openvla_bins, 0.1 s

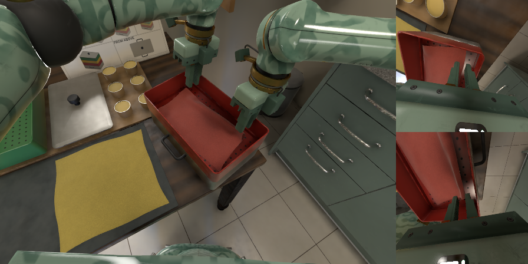R 112 -18 433, -13 63 77, 77 -42 47, 17. L -16 -148 516, -14 63 77, 77 -43 48, 14. Base. Head 2 57. Camera 1248, 0 -55 -84

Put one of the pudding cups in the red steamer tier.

128 122 117 132 132 125 46 126 122 118 132 133 125 44 128 128 128 128 128
